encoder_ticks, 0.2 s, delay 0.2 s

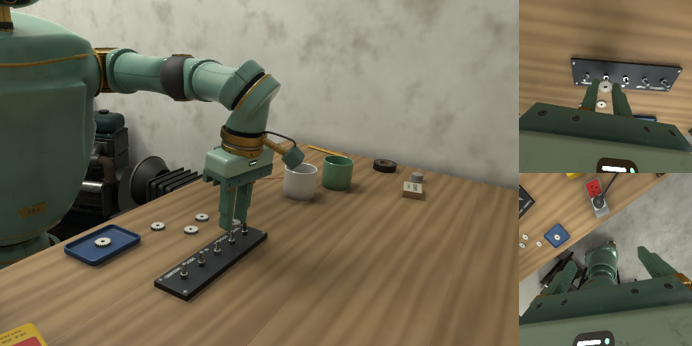R joints 157 48 -107 98 -105 136 -168, 462 -258 278, 1 0 -100, -21 -98 0, 110. L joints 111 -1 -89 27 137 -122 71, 678 97 57, -8 -1 -100, 0 -100 1, 25. Torso joints 186. Camera 1092 -374 375, -57 74 -35, 77 63 6
3830,2591,834,3163,856,3591,135,110,3308,2040,1036,2359,3601,655,2850,25,186

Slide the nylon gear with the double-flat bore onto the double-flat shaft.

3830,2590,834,3163,856,3591,135,110,3299,2041,1036,2361,3590,670,2842,0,186
